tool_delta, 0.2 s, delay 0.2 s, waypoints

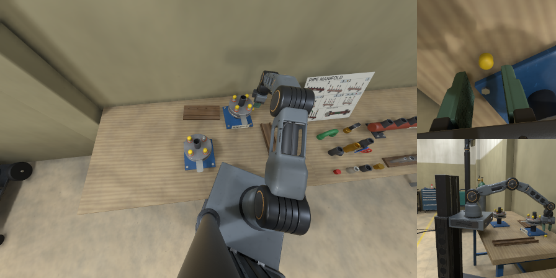R 303 697 573, -1 100 0, -23 -1 -97, 33. Base. Head 22 65. Camera 1589, 0 91 42, 100 0 0

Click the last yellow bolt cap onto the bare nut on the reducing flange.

R500500516500500500500 B500500500 E498499
